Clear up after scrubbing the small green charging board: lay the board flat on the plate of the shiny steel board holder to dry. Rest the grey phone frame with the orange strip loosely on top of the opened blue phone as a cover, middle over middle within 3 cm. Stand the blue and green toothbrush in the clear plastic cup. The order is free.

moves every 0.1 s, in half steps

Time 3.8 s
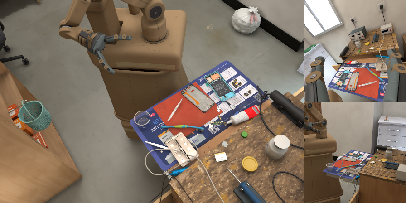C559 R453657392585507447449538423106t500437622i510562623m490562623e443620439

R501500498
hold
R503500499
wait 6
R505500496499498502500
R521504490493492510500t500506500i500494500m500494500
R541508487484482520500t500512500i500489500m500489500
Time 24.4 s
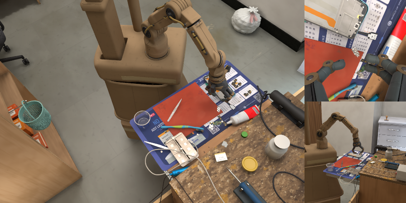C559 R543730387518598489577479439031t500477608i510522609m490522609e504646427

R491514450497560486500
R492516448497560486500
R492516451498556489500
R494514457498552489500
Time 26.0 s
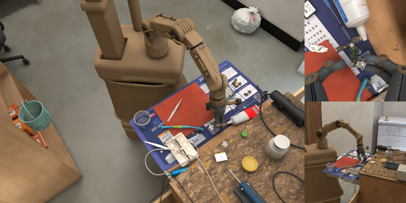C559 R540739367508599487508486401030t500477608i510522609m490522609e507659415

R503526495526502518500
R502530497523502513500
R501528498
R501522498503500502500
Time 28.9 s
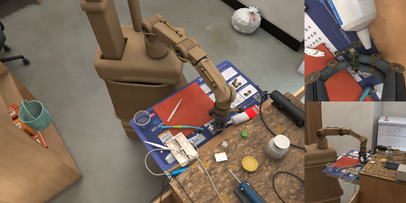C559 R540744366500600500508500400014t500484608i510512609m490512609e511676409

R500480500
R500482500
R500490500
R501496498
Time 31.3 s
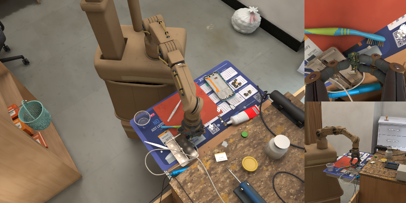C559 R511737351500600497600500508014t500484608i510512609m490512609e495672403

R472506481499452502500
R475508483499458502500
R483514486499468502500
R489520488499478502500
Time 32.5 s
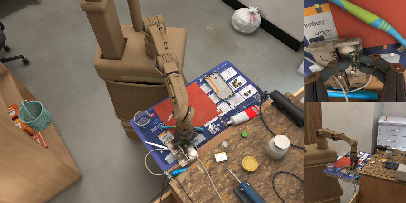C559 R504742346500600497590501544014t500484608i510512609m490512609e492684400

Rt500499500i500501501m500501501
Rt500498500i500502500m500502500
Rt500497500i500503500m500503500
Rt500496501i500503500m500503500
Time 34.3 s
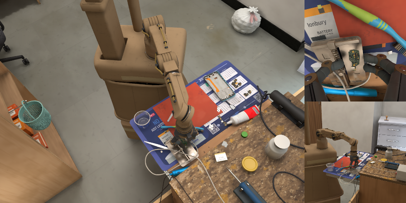C559 R504740346501600497590501544031t500474610i510520609m490519610e492682400

R500476507t500504499
R501484506
Rt500504499
Rt500502499
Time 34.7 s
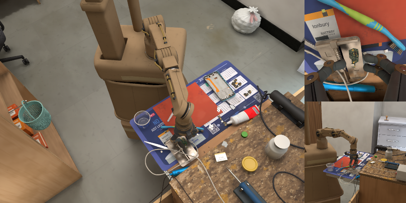C559 R504737347501600497590501544027t500478609i510520609m490519610e492677401

hold
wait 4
R504490512494486508500i500499500m500499500
R506480523490470515500t500502499i500497499m500497499
R509474533487460518500t500501500i500499500m500499500
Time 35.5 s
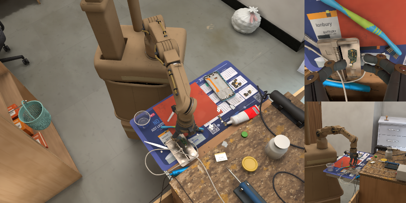C559 R505735349496600493584507553025t500479608i510519609m490518609e493667404

R510474538485454521500t500501500
R509482543485446521500m500501500
R507490546485440519500
R506500543487440515500
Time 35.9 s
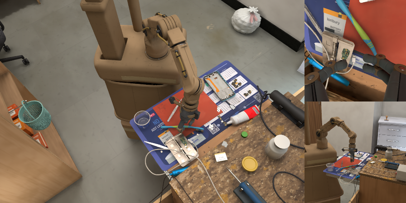C559 R506730358487596476554527580024t500480608i510519609m490518609e496651415

R506508541490442510500
R506512533494450505500
R503514527495460504500
R504512519498470503500
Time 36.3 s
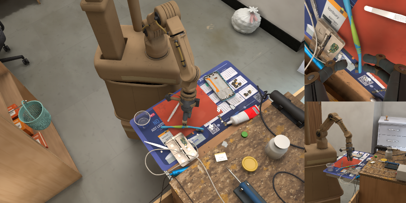C559 R507732365493594466519535592024t500480608i510519609m490519609e495645422

R503508514499478502500
R502504508500488500500
R501502503500496500500
hold
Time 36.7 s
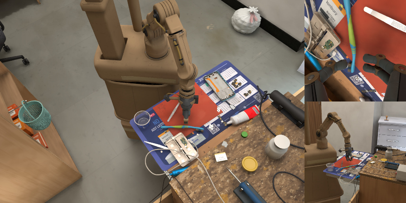C559 R508733367497593464509536593024t500480608i510519609m490519609e494644423

hold
Rt500490508i500491503m500491503
Rt500488509
Ri500490503m500490503
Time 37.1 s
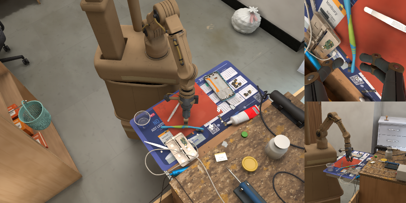C559 R508733367497593464509536593026t500471616i510512612m490512612e494644423

Rt500494504i500490502m500490502
Ri500490502m500490502
Ri500490502m500490502
Rt500499501i500491501m500491501
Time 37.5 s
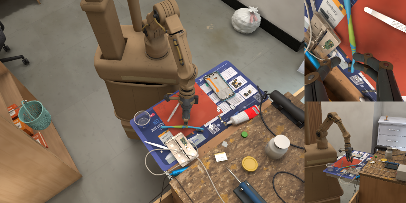C559 R508733367497593464509536593020t500467619i510501615m490501615e494644423

hold
Rt500498501
Rt500496502
Rt500494502
Rt500494502
R501504498t500497501
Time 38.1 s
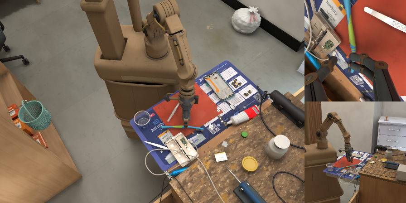C559 R508733367497593464509536593022t500460622i510497615m490497615e494644423

R501518498t500498500
R501532498500502500500t500499500
R501538498
R502534497
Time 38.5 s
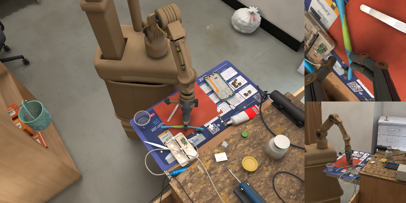C559 R508740367496593464510536593023t500459622i510497615m490497615e495647420

R502526497
R501518498
R501510498
hold
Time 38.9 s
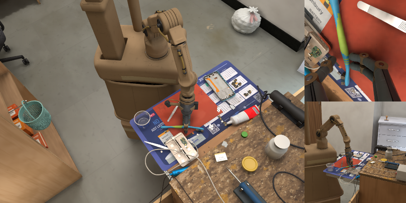C559 R508744366496593464510536593023t500459622i510496615m490496615e496649417

hold
Rt500509500i500499499m500499499
Rt500508501i500500501m500500501
Ri500499499m500499499
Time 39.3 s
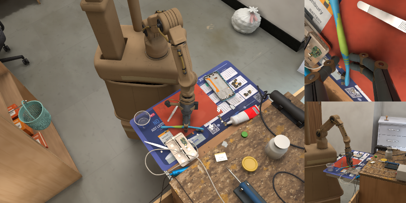C559 R508744366496593464510536593016t500465622i510496615m490496615e496649417

Rt500505501
Rt500506501
Rt500506501
Rt500506500
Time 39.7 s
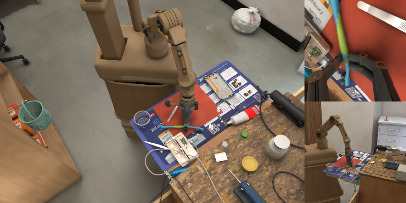C559 R508744366496593464510536593009t500472624i510495614m490495614e496649417

Rt500507500
Rt500507500
Rt500507500
Rt500508499
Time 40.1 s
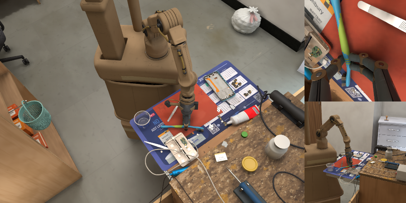C559 R508743366496593464510536593005t500476624i510496614m490496614e496649417

hold
Ri500499500m500499500
Ri500498499m500498499
R500500500i500497499m500497499
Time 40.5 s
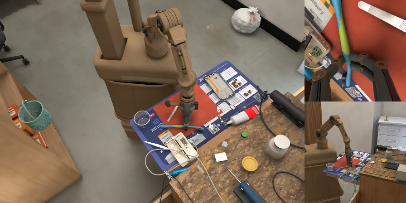C559 R508743366496593464510536593005t500477624i510496615m490496615e496649417

Ri500496498m500496498
R502498501
R502494501
R500492500
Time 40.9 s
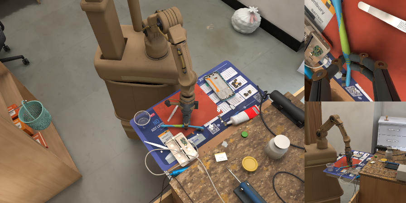C559 R508742366496593464510536593004t500477624i510496615m490496615e496649418

R501488498
R501484498
R501482498
R500480500
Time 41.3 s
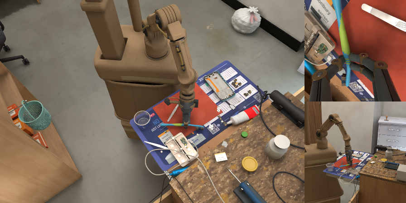C559 R508739366496593464510536593004t500477624i510496615m490496615e495647419

R502476501
R503476499
R501484498
hold
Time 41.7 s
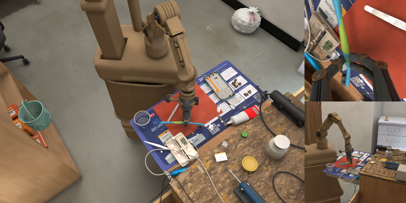C559 R508735366496593464510536593004t500477624i510496615m490496615e494645422

hold
hold
R498492499500500507500
R494482501501498516500
R492472502501498523500
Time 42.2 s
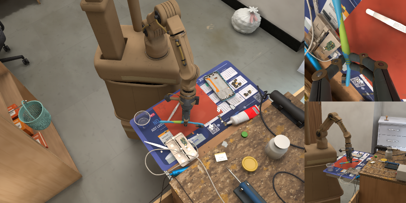C559 R507733367491593465507536593004t500477624i510496615m490496615e495644422

R487466501500498529500
R484462501501498534500
R482460502501498537500
R479462502501498537500
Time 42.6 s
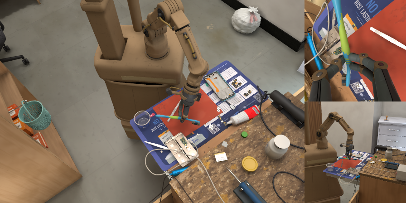C559 R503724367470588465497536593004t500477624i510496615m490496615e498644425

R479464502501496537500
R478468504501496537500
R475470505501498537500
R472472505501498537500
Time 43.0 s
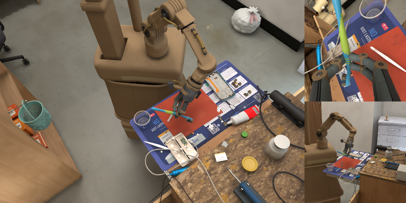C559 R497716368447577464485533593004t500477624i510496615m490496615e501645425

R471476507501496537500
R468478507500496539500
R468480507500498539500
R465484508501498537500
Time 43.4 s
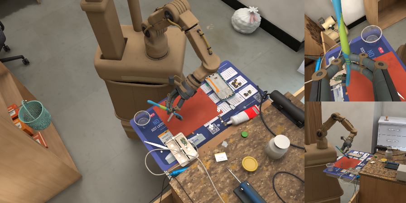C559 R490711370429559463474527593004t500477624i510496615m490496615e503646425

R464486509501496537500
R462490510501496537500
R459494510501498537500
R456496511501498537500
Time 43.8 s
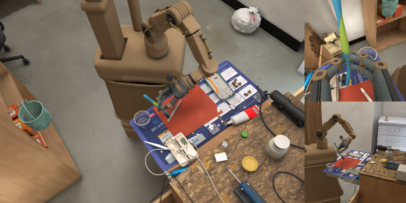C559 R481708372416538461465517592004t500477624i510496615m490496615e505649423

R455498513501498537500
R452502513501498537500
R450506512501496537500
R455508513502496533500
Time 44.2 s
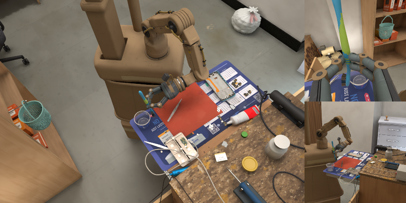C559 R470708375410513459459506591004t500477624i510496615m490496615e506653419

R460508512501498527500
R470506508500500522500
R477504506500500514500
R488504504500500507500
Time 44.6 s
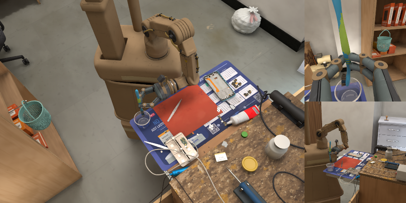C559 R462709377410498457457499590004t500477624i510496615m490496615e505659414

R497502501501500503500
hold
hold
R501510503498500499500
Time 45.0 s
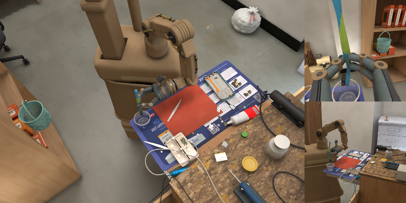C559 R462709377410497457457498590004t500477624i510496615m490496615e505659413

R499520504
R499528504497500498500
R500532507494500498500
R499536509494500498500
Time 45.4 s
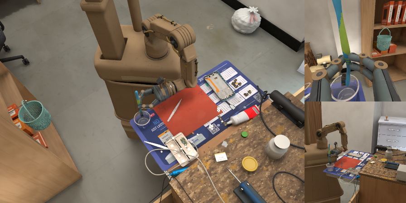C559 R461715378410496457457502590004t500477624i510496615m490496615e507664411

R499536509497500498500
R500532507497500498500
R499530504497500498500
R499526504
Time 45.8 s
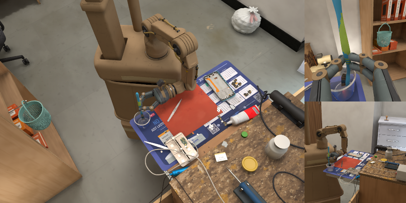C559 R461722380410496457457505590004t500477624i510496615m490496615e509671409

R499520504498500499500
R501514503
R501510503
R502506501
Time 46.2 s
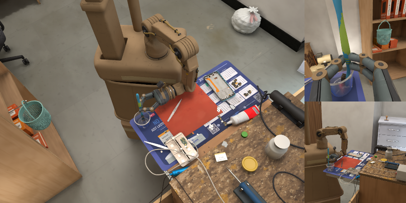C559 R461726381410496457457506590004t500477624i510496615m490496615e510675409

hold
hold
Rt500494500i500500499m500500499
Rt500491501m500499499
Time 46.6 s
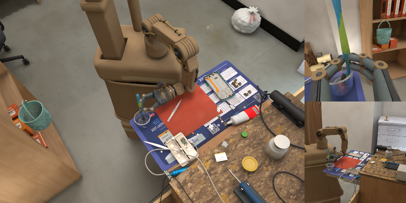C559 R461726381410496457457506590007t500474624i510495614m490495614e510675409

Rt500490501i500500498m500499498
Rt500492500i500500499m500500499
Rt500496499i500500501m500500501
Rt500497498i500500501m500501501
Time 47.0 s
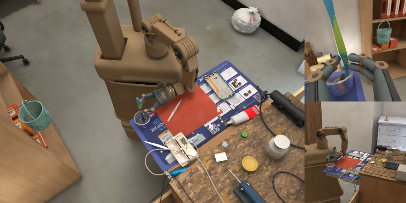C559 R461726381410496457457506590015t500466624i510495614m490495614e510675409

Rt500497498
Rt500496498
Rt500497499
hold
hold
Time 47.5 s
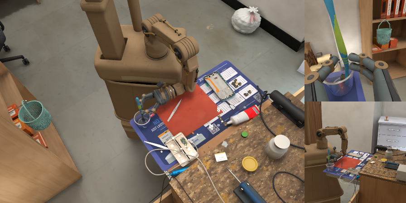C559 R461726381410496457457506590019t500462622i510495614m490495614e510675409

R501500503t500505498i500513500m500513500
R503500507t500509492i500534496m500534496
R513498509t500502491i500537500m500537500
R525496513498500499500t500494498i500533507m500533507
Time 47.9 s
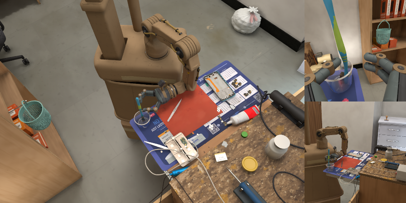C559 R463726383410496457457506590044t500467615i510526614m490526614e511675410

R537492516499500497500t500485506i500522510m500522510
R547486520503500492500i500513507
R548474519510500482500t500492504i500509503m500509503
R542466517514500473500m500505501
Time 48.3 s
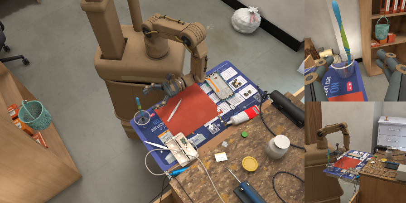C559 R472721387410508457457506590078t500453623i510545623m490545623e516667417

R533466513513498470500t500499500
R523470509512498472500
R517476504510500478500
R512484501507500486500
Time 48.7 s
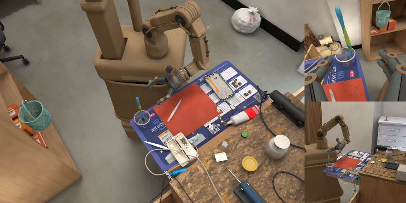C559 R477716389414529457457507590080t500453622i510547623m490547623e511651426

R507492500505500493500
hold
hold
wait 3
R499500497
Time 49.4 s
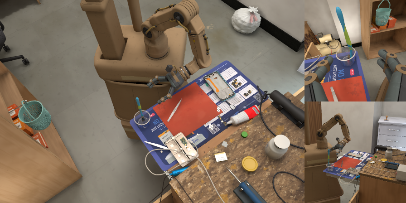C559 R478715389415531458458507590080t500453622i510547623m490547623e510649427

hold
hold
hold
hold
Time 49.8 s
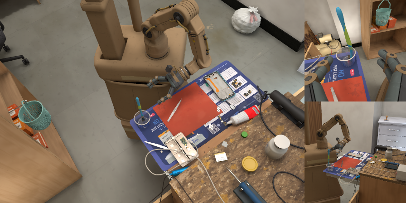C559 R478715389415531458458507590080t500453622i510547623m490547623e510649427

hold
hold
hold
hold
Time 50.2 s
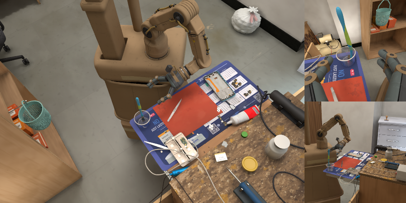C559 R478715389415531458458507590080t500453622i510547623m490547623e510649427

done
